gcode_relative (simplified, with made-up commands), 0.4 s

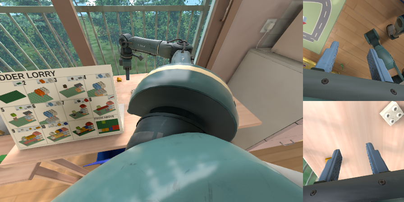R 401 -589 81, 11 6 -99, -50 87 0, 46. L 393 186 220, 0 0 -100, -66 -75 0, 54. Base. Head -71 45. Camera 57 -77 440, 23 -67 -71, -95 -32 0

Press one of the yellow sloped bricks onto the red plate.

M100 (base) 48.3 23.9 3.3
